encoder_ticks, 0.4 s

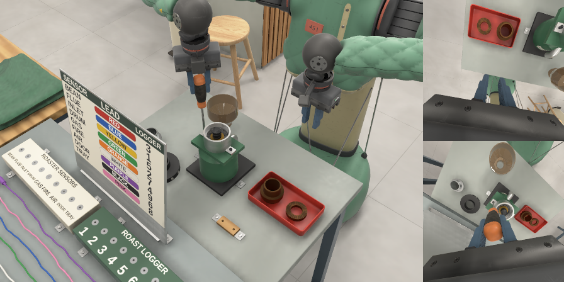R joints 117 43 -98 112 112 -93 28, 676 -136 297, 0 0 -100, -64 77 0, 29. L joints 121 47 -106 128 -69 83 68, 568 135 222, 0 0 -100, -17 -99 0, 22. Torso joints 513. Camera 1343 394 989, -55 -42 -72, -56 83 -5
3383,2538,934,3319,3324,995,2367,29,3425,2581,847,3507,1259,2994,2819,22,513

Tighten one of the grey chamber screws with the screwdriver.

3439,2531,862,3319,3349,1038,2958,23,3425,2581,847,3506,1260,2995,2819,22,513
